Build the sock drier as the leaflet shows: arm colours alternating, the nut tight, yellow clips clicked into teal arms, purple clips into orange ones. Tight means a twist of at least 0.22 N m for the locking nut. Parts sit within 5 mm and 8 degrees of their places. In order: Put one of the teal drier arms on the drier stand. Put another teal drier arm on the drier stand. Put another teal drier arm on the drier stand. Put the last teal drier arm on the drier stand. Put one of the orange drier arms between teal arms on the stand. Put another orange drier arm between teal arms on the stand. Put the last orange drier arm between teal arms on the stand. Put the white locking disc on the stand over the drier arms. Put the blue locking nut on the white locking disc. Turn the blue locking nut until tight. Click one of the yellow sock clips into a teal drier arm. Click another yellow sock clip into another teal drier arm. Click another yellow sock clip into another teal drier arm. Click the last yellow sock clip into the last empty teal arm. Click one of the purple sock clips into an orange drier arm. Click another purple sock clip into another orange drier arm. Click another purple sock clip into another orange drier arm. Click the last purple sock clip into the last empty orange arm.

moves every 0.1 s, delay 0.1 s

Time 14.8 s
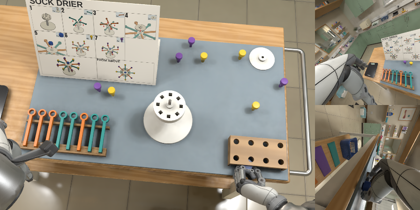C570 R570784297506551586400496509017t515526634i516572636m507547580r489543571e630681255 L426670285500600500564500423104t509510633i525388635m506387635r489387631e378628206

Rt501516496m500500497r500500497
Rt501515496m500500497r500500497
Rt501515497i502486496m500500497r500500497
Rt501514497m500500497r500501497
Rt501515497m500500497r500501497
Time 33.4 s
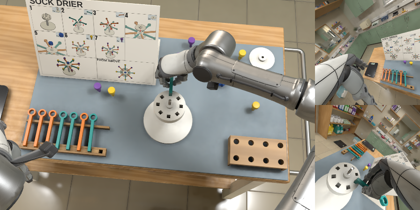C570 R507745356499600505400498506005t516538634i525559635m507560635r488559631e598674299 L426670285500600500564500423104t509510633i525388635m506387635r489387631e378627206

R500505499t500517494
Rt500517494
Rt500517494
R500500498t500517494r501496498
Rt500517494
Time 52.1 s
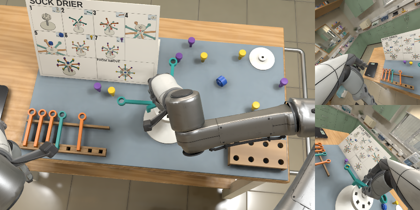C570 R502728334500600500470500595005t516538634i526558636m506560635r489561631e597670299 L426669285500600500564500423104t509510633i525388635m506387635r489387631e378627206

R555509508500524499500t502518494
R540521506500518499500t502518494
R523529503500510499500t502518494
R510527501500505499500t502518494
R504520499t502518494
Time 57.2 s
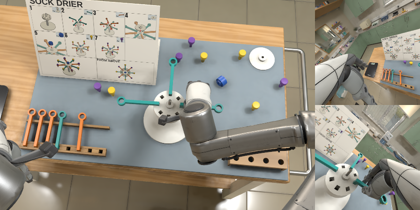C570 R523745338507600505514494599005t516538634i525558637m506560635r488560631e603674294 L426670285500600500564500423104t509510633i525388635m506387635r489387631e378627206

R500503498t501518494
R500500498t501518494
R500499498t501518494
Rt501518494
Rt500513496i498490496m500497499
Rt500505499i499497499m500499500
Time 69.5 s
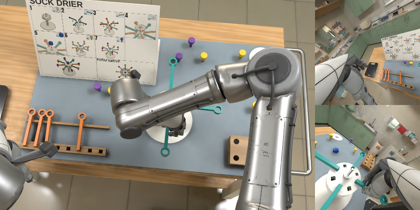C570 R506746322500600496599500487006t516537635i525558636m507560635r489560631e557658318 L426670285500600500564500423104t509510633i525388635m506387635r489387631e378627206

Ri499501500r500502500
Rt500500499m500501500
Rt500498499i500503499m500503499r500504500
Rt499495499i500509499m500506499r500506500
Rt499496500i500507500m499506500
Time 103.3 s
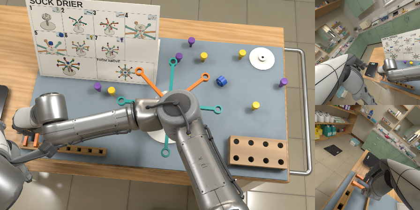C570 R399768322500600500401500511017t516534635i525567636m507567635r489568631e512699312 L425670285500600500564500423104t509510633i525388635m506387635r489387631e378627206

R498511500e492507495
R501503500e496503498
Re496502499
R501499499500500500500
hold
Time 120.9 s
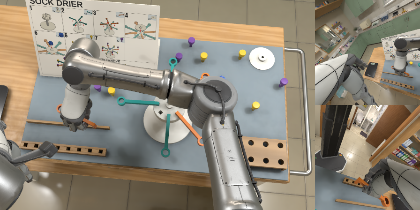C570 R446746326499600501469501405005t517540634i525562635m507561635r488560631e531691317 L426670285500600500564500423104t509510633i525388635m506387635r489387631e378627206

R559482500499461498500t501517494e518474505
R559483501499461498500t501517494e520459506
R559484501499461498500t500517494e519450505
R554488500499465498500t500517494e519455502
R546492500499470498500t500517494e516464499 Le499502501
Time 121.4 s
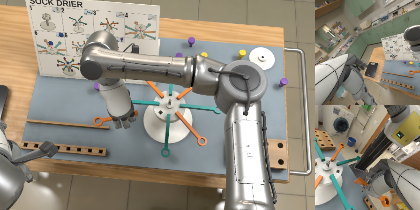C570 R477737327498600501539501408005t517540634i525562635m507561635r488560631e545674320 L426670285500600500564500423104t509510633i525388635m506387635r489387631e378627206

R534500500499478498500t500517494e508477499
R523508500500485499500t500517494i499491497e503492500
R511513499500492499500t500517494
R503514499t500517494
R500508498t500517494m499494497
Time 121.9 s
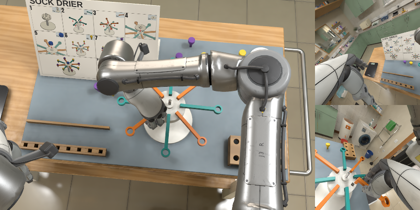C570 R494739328500600500569500428005t517540634i525562635m507561635r488560631e552664319 L426670285500600500564500423104t509510633i525388635m506387635r489387631e378628206

Rt500517494
R500499498t500517494
Rt500517494
Rt500517494
Rt499516494
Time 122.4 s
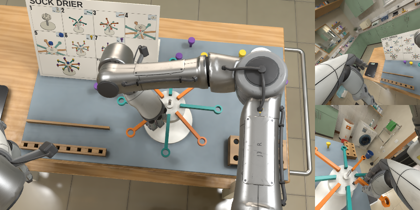C570 R494741328500600500569500428005t517540634i525562635m506561635r488560631e551665319 L426669285500600500564500423104t509510633i525388635m506387635r489387631e378627206

Rt499516494
Rt499516494
Rt499516494
Rt499516494
Rt499516494
Rt499516494
R500500499499500500500t499516495
R500502499497501501500t499516495
R500503499t499516495
R500503499t499517494
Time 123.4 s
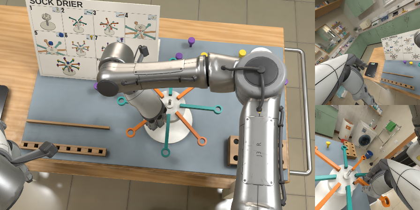C570 R494742328500600498569499428005t517540634i525562635m506561635r488560631e551665319 L426670285500600500564500423104t509510633i525388635m506387635r489387631e378627206

R500503498t499517494
R500503498t498517494
R500503499t498517494
R501503499t498516494
Rt498517494
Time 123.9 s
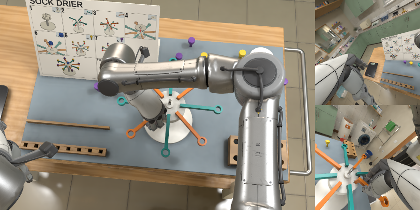C570 R494744328499600497569498427005t517540634i525562635m506561635r488560631e551667319 L426669285500600500564500423104t509510633i525388635m506387635r489387631e378627206

R500500498t498517494
Rt498517494
Rt498517494
Rt498516494
Rt498516494
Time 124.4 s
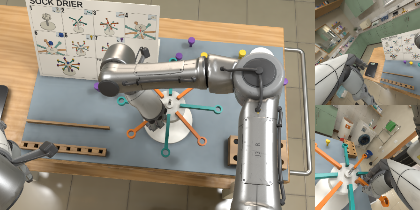C570 R494745328499600497569498427005t517540634i525561635m506561635r488560631e551667319 L426670285500600500564500423104t509510633i525388635m506387635r489387631e378627206

R499499498t498517494
Rt498517494
Rt497516494
R499498498t497516494
Rt497516494
Rt497516494
R499498498499500501500t497516494
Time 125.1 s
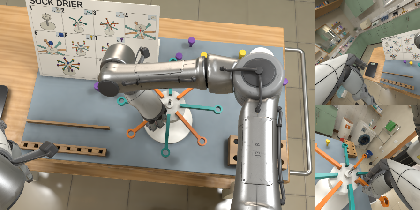C570 R494745328499600497569498427005t517540634i525562635m506561635r488560631e551667319 L426670285500600500564500423104t509510633i525388635m506387635r489387631e378627206

R500498498498501502500t497516494
R500499498498501503500t497516494
R499501498t497516494
Rt497516495
Rt497516495
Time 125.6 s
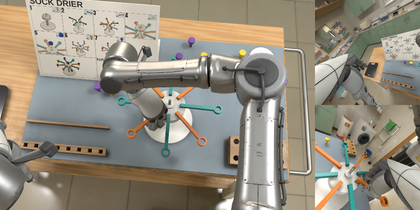C570 R494745328497600495568498427005t517540634i525561635m506561635r488560631e552668319 L426670285500600500564500423104t509510633i525388635m506387635r489387631e378627206

Rt497516495
Rt497516494
Rt496516494
R499498498t496516494
R499495498t496516494
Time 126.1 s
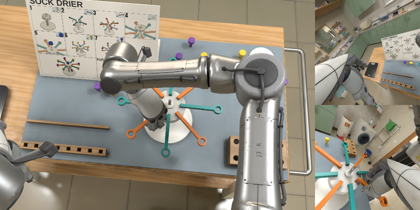C570 R494745328497600495568498427005t517540634i525561635m506561635r488560631e552668319 L426670285500600500564500423104t509510633i525388635m506387635r489387631e378627206

R499492498t496516494
R499491497t496516494r501499500
R499492497t496516494
Rt496516494
Rt496516494
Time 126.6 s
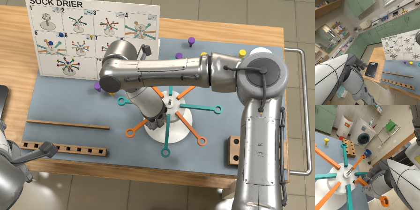C570 R493742328496600495568499427005t517540634i525561635m506561635r489560631e552666319 L425670285500600500564500423104t509510633i525388635m506387635r489387631e378627206

Rt496516495r500498499
Rt496516495
Rt496516495
Rt496516494r500499500
R501499499499500500500t496516494
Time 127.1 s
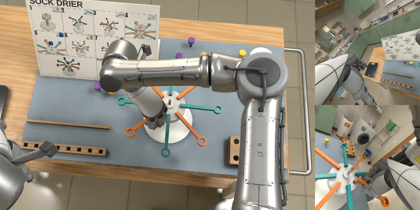C570 R494742328496600495568499427005t517540635i525561635m506561635r489560631e552666319 L426670285500600500564500423104t509510633i525388635m506387635r489387631e378627206

Rt496516494
R501501499t495516494
R500502499t495516494
R500502499t495516494
R500502498t495516495
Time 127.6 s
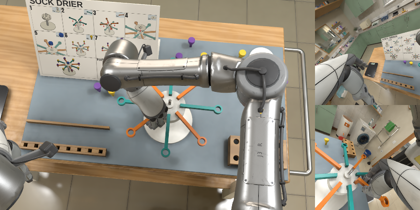C570 R494743328496600494568498427005t517540634i525561635m506561635r489560631e552667319 L426670285500600500564500423104t509510633i525388635m506387635r489387631e378627206

R500503498t495516495r500498499
R500503498t495516495
Rt495516494
Rt495516494
R500499498t495517494
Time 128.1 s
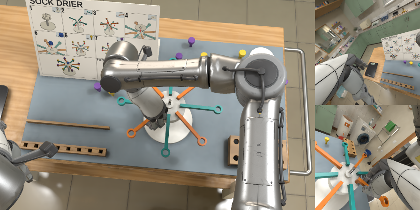C570 R494745328496600494568498427005t517539635i525561635m506561635r489560631e552668319 L426670285500600500564500423104t509510633i525388635m506387635r489387631e378627206

Rt495516494
Rt495516494
R500501498500501501500t495516494
R500504498500502502500t495516494
R500506498t495516494
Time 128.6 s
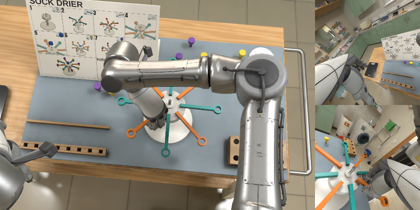C570 R494746328495600494568498426005t517539634i525561635m506561635r489560631e552668319 L426670285500600500564500423104t509510633i525388635m506387635r489387631e378627206

R500506498t495516494
Rt495516495
Rt495517494m500495498
R500500498t495517494
Rt495517494
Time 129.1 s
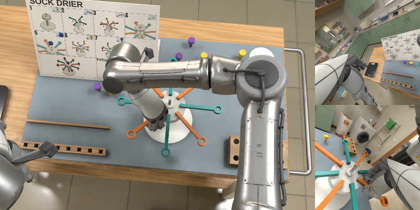C570 R494748328495600494567499426005t517539634i525561635m506560635r489560631e553669319 L426670285500600500564500423104t509510633i525388635m506387635r489387631e378627206

Rt496513496i499494498m500496498r500499500
Rt499504499i500498499m500499499
Rt500499500i500501500m500501500r500501500
hold
Rt500499500i500501500m500501500
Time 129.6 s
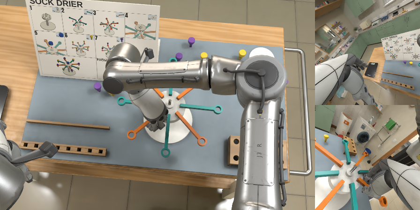C570 R494748328495600494567499426008t516538635i525562635m506562635r489561631e553669319 L426670285500600500564500423104t509510633i525388635m506387635r489387631e378627206

Ri500501500m500501500r500501500
Rt500497500i500503500m500503500r500503500
Rt499496499i500504500m500504500r500505500
hold
Rt500498500m500503500r500504500
R500497499
R500492499
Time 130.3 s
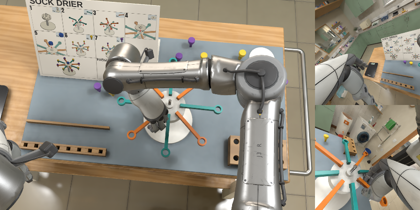C570 R494748328494600494567499426017t516533634i525566635m506566635r489566631e553669319 L426670285500600500564500423104t509510633i525388635m506387635r489387631e378627206

R500486498t500501500i500501500e498492501
R500481498e497488501
R500478498e499490500
R499480499e498492500
R500484498e499496500
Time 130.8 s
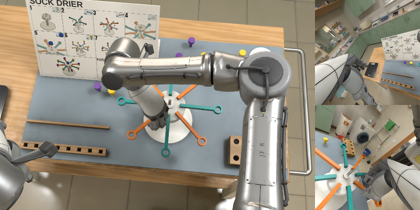C570 R494741328494600494567499426017t516534634i525567635m506567635r489568631e553665319 L426670285500600500564500423104t509510633i525388635m506387635r489387631e378627206

R500490498e496497501
Re496500501
hold
hold
hold
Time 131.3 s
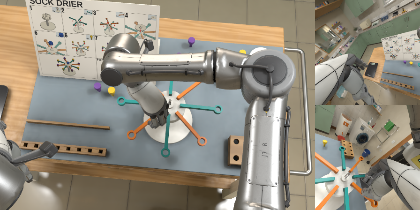C570 R494737328495600494567499426017t516534634i525567635m506567635r489568631e554663319 L426669285500600500564500423104t509510633i525388635m506387635r489387631e378627206

Rt499495501i499506502m500496498r499499499
Rt497482503i498521504m499485485r499488492
Rt495467501i496534501m499478464r500476472
Rt494463498i493536497m500487456r501477454
Rt496473496i494525496m501497465r501488455
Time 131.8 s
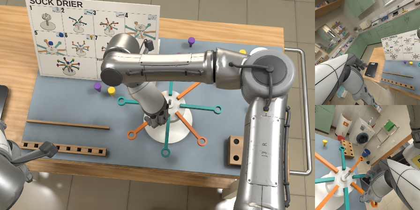C570 R494737328495600494567499426044t512511637i522594638m505547609r488548613e554663319 L426670285500600500564500423104t509510633i525388635m506387635r489387631e378627206

Ri495512497m501501481r501498472
Ri498503499m501499492
Rr500501495
R500497499t501503501i500498501m500500498r500501496
R500490499t501507501i500495501r500501497
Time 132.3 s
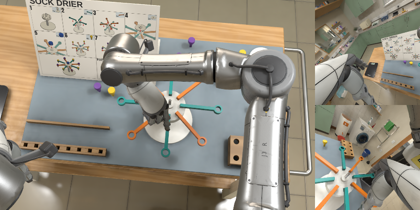C570 R494737328495600494567499426072t509491633i516612634m507547581r489543574e554663319 L426670285500600500564500423104t509510633i525388635m506387635r489387631e378627206

R500483499t502510501i500492501
R504482501500505500500t502511500i500490500
R510485505500511499500t502509500i500490500
R520491511501520499500t502509497i500490498
R528497517501530499500t502509494i500490495
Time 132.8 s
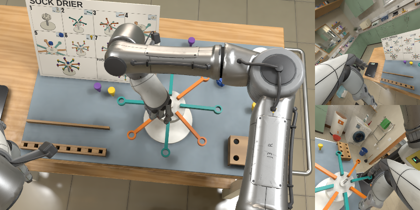C570 R497730330494600495558499419051t511505634i517598635m507547580r490543572e557659318 L425670285500600500564500423104t509510633i525388635m506387635r489387631e378627206

R537503523500540500500t503510491i500489491
R543507528500546500500t503510491i500490490e535494487
R546509530500549499500t502509494i500492494
R545510530501550499500t500503500i500498501r500500499
R545512529501550499500t499496502i500500499
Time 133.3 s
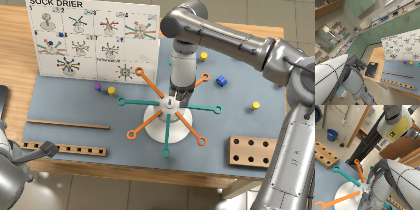C570 R518733345494600500482499402028t515520623i517582624m507547580r490543572e575656312 L426670285500600500564500423104t509510633i525388635m506387635r489387631e378627206

R546512529500550499500t500498499i500498499
R546513530500551500500t500501497i500498497
R546514530500551500500t501504497i500498499e521494485
R546515530500550499500t500500501i500498499
R545514530501550499500t500504501i501494499m500500499r500500499
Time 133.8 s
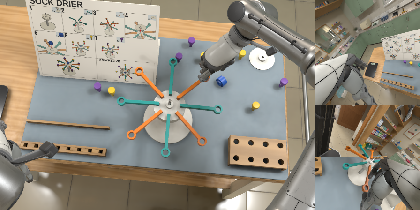C570 R543741362498600502410499456027t515520622i517580623m507547580r490543571e590654303 L426669285500600500564500423104t509510633i525388635m506387635r489387631e378627206

R546515530501550500500t500499500i500499500m500499500r500500501
R546516530500550500500r500500501
R546519530500550500500t500503499i500498500m500500499r500501500
R545521530501550500500t500500499i500502500m500501500r500501500
R545524530501551499500t500501500i500501500
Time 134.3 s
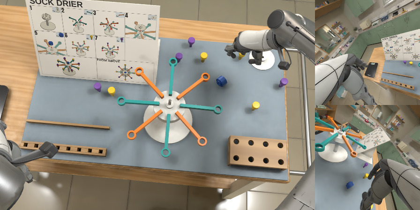C570 R568750380500600501411500546024t515521622i517577623m507547579r490544571e598653297 L426669285500600500564500423104t509510633i525388635m506387635r489387631e378627206

R544527530500550499500t500501500i500503500m500500501r500500501
R542532528501548500500t500501500
R539536526502544500500
R530537522502535499500
R521537517502525498500
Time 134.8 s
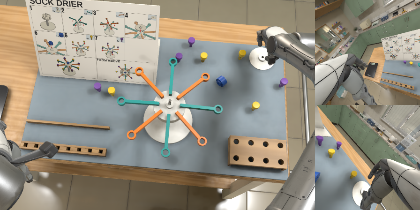C570 R590767395499600499479501598025t515522622i517579623m507547580r490544572e592660302 L426670285500600500564500423104t509510633i525388635m506387635r489387631e377627206

R511531509502513498500
R503524502501505499500
R500514498
hold
R499499497501500499500
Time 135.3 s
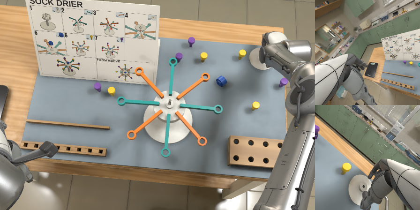C570 R595780399499600500496500600025t515522622i517579623m507547580r490544572e582672309 L426670285500600500564500423104t509510633i525388635m506387635r489387631e377627206

hold
hold
hold
hold
hold
R499504498
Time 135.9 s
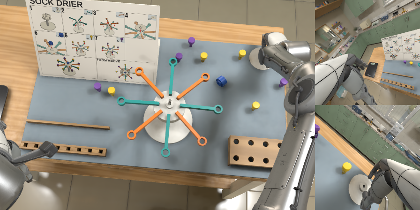C570 R595780399500600500496500600025t515522622i517579623m507547580r490544572e582672309 L426670285500600500564500423104t509510633i525388635m506387635r489387631e378627206

R498511499
R498514499500499499500
R499512499
R499506498
hold
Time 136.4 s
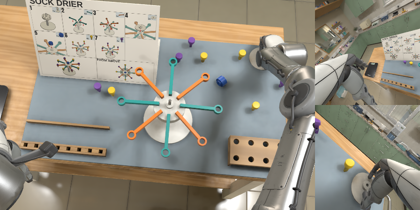C570 R595786399501600500495500600025t515522622i517579623m507547580r490544572e581678309 L426670285500600500564500423104t509510633i525388635m506387635r489387631e378627206

Ri499500501
hold
Rt500501500
Rt501505500i501496500
R500499497i501495500
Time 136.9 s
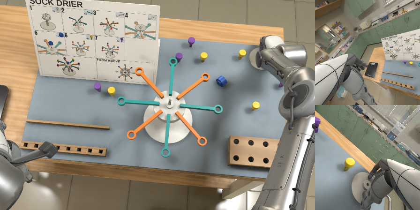C570 R595786399501600500495500600024t515522622i517579623m507547580r490544572e581679309 L425670285500600500564500423104t509510633i525388635m506387635r489387631e378627206

hold
Rt500504500i500496500
Rt501504500i500496500
Rt501504500i500496500
Rt501504500i501496500
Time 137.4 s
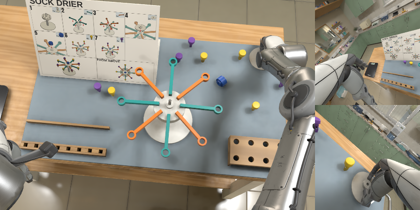C570 R595786399501600500495500600014t516529622i518573623m507547580r490544572e581679309 L426670285500600500564500423104t509510633i525388635m506387635r489387631e378627206

Rt500499500i500496501
Rt500501500i500500501
Rt500503499i500498499m500500499r500500498
Rt501508498i501496498m500500497r500500497
R499498498t501508498i501494498m500500496r500500497
R499497498t501507498i501494498r500500497
R499496498t501507498i501493498m500500497r500500497
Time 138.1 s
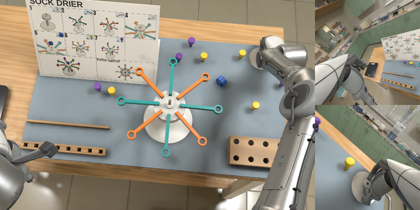C570 R595786399500600500495500600011t517532622i518570623m507547577r490544569e581679309 L426670285500600500564500423104t509510633i525388635m506387635r489387631e378627206

R499495498t501507499m500500497r500500497
R499493498m500500497r500500497
R499487498t500507499m500500497r500500497
R498479498
R496467496500498500500t501507498m500500497r500501497
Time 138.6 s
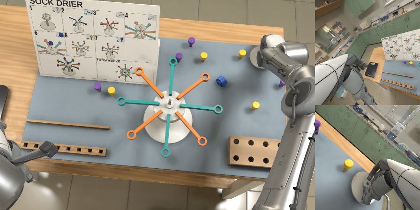C570 R595783399501600500495500600010t517532622i518570623m507547572r490544564e581676309 L426670285500600500564500423104t509510633i525388635m506387635r489387631e377627206

R491457493500495500500
R483449487500490500500t501507498m500501497
R472446480499484500500t500507498r499501498
R463451473499478500500
R457458468499474501500
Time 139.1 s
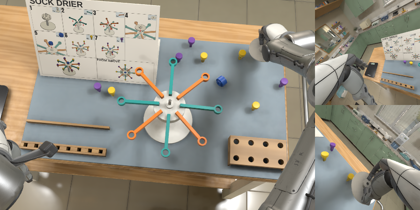C570 R586760394501600501478500597011t517532622i518570623m507548568r489545561e586653305 L425670285500600500564500423104t509510633i525388635m506387635r489387631e377627206

R452464465499471501500
R450467464499470501500
R448471463499469501500
R447475463499467501500
R445478462499467501500
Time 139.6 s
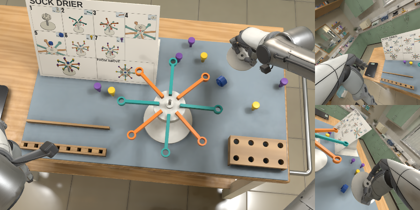C570 R562744377501600501431500572011t517532622i518570623m507548568r489546560e601643291 L426669285500600500564500423104t509510633i525388635m506387635r489387631e378627206

R445480462499467501500
R447481462499467501500
R447482463499467501500
R446483463499466501500e483497515
R446485463499466500500
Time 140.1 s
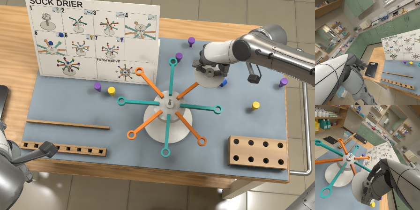C570 R534734358500600501402500520011t517532622i518570623m507548568r489546560e601641290 L426670285500600500564500423104t509510633i525388635m506387635r489387631e378627206

R447487464499467500500
R451491465498469500500
R459497470499475501500
R470504478499481501500
R483510487499489500500e480503515
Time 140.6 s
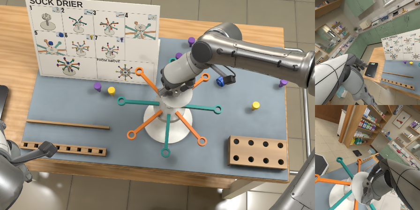C570 R509731341500600501405500468011t517532622i518570623m507548568r489546560e591641299 L425670285500600500564500423104t509510633i525388635m506387635r489387631e378627206

R493513494e486503510
R498508497500499500500e492503506
hold
hold
hold
